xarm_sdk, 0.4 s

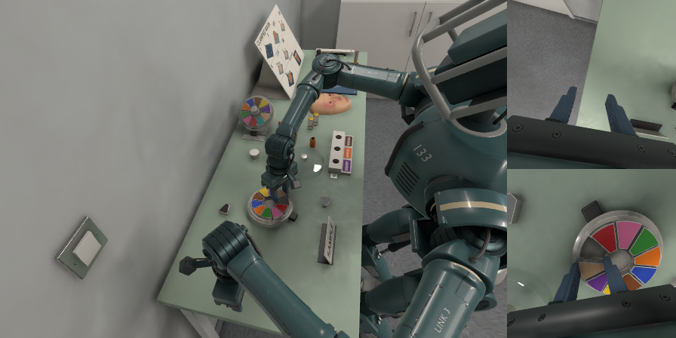R 445 -8 842, 0 0 -100, 54 84 0, 37. L 450 368 971, 0 0 -100, 0 -100 0, 47. Base. Camera 305 584 1620, 24 -64 -73, -96 -26 -9
right.set_servo_cartesian([445.5, -7.6, 841.7, 179.7, -0.1, 147.1])
right.set_gripper_position(287)
left.set_servo_cartesian([449.9, 368.4, 970.8, -179.8, 0.2, 0.0])
left.set_gripper_position(367)
base.move(0.0, 0.0, 0.0)

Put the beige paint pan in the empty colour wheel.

right.set_servo_cartesian([446.3, -7.9, 840.6, 179.9, 0.4, 147.0])
right.set_gripper_position(372)
left.set_servo_cartesian([450.0, 368.5, 970.3, -179.8, 0.2, 0.0])
